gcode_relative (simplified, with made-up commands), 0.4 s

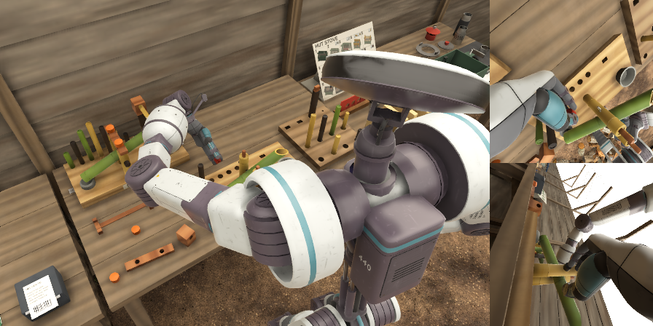R 393 4 900, 98 18 2, -17 85 50, 44, tips 22 26 153, 30 90 154, 6 91 155. L 617 136 913, -96 -18 -21, -25 22 94, 10, tips 22 -42 153, 30 -70 154, 6 -74 155. Base. Camera -297 423 1985, 60 -26 -76, -39 -92 1

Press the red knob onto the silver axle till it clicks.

T1 G91 G1 X0.0 Y0.0 Z0.0 A0.0 B0.0 C0.0 S44.4
T2 G91 G1 X-18.5 Y-54.8 Z-2.2 A-1.5 B9.6 C0.0 S0.0
T2 M100 (thumb) -0.1 4.9 1.9
T2 M100 (index) 0.8 -3.1 1.1
T2 M100 (middle) -0.4 -0.9 0.0
